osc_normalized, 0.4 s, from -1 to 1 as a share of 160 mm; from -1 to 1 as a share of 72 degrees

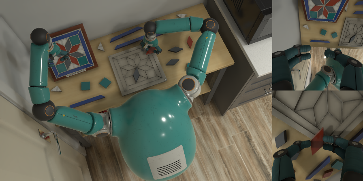R 453 -163 52, -1 0 -100, 78 62 -1, 28, tips 0 -25 130, 12 20 131, -12 20 130. L 395 329 368, 0 0 -100, 0 -100 0, 32, tips 0 25 129, 12 -24 131, -12 -24 131. Base. Camera -371 125 1649, 36 -7 -93, -34 -94 -6

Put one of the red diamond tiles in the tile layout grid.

[-0.219, 0.370, -0.057, 0.001, -0.002, 0.072, 0.79, 0.000, 0.000, 0.000, 0.000, 0.000, 0.000, 0.000, 0.000, 0.000, 0.000, 0.000, 0.000, 0.000, 0.000, 0.000, 0.49, 0.000, 0.000, 0.000, 0.000, 0.000, 0.000, 0.000, 0.000, 0.000, 0.000, 0.000, 0.000]
